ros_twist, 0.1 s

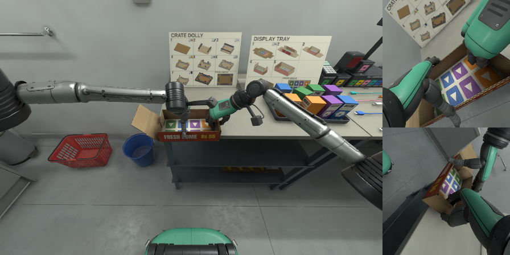R 546 -111 30, 26 -5 -97, -1 100 -5, 7, tips 15 37 124, 23 59 124, 6 59 124, -10 43 57, -22 42 51. L 538 24 46, -2 0 -100, -100 3 2, 96, tips 14 34 109, 21 -128 109, 4 -127 111, -13 -124 110, -28 -117 92. Base. Head 0 38. Camera 157 0 437, 67 0 -74, 0 -100 0

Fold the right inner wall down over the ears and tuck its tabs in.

right_twist: {linear: {x: -0.002, y: 0.011, z: -0.004}, angular: {x: -0.30, y: -0.02, z: 0.02}}
right_gripper: {position: 0.010}
right_thumb: {thumb_x: 0.000, thumb_y: 0.000, thumb_z: 0.000}
right_index: {index_x: 0.002, index_y: 0.011, index_z: 0.001}
right_middle: {middle_x: 0.003, middle_y: 0.011, middle_z: 0.000}
right_ring: {ring_x: 0.000, ring_y: 0.000, ring_z: 0.000}
right_little: {little_x: 0.000, little_y: 0.000, little_z: 0.000}
left_twist: {linear: {x: 0.000, y: 0.000, z: 0.000}, angular: {x: 0.00, y: 0.00, z: 0.00}}
left_gripper: {position: 0.096}
left_thumb: {thumb_x: 0.000, thumb_y: 0.000, thumb_z: 0.000}
left_index: {index_x: 0.000, index_y: 0.000, index_z: 0.000}
left_middle: {middle_x: 0.000, middle_y: 0.000, middle_z: 0.000}
left_ring: {ring_x: 0.000, ring_y: 0.000, ring_z: 0.000}
left_little: {little_x: 0.000, little_y: 0.000, little_z: 0.000}
cmd_vel: {linear: {x: 0.000, y: 0.000}, angular: {z: 0.00}}
head: {pan: 0.00, tilt: 0.00}
